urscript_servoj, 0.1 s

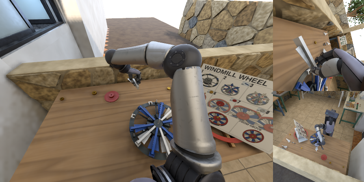R joints 137 19 34 80 -65 -102 111, 498 -212 175, -29 -3 -96, 8 -100 0, 5, tips 13 31 104, 20 49 105, 6 48 105, -8 36 47. Torso joints 683. Base. Head -26 46. Camera 124 -36 537, 63 -30 -72, -43 -90 0
servoj([2.3907, 0.3372, 0.5974, 1.4041, -1.1411, -1.7774, 1.9329])
rq_move(239)
set_thumb([0.013, 0.031, 0.104])
set_index([0.020, 0.049, 0.105])
set_middle([0.006, 0.048, 0.105])
set_ring([-0.008, 0.036, 0.047])
set_torso([0.683])
set_base([0.000, 0.000, 0.0000])
set_head([-0.4478, 0.7981])

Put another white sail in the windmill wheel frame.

servoj([2.3949, 0.2998, 0.5764, 1.3927, -1.0856, -1.7769, 1.9600])
rq_move(255)
set_thumb([0.014, 0.045, 0.099])
set_index([0.019, 0.042, 0.103])
set_middle([0.005, 0.041, 0.102])
set_head([-0.4467, 0.7981])
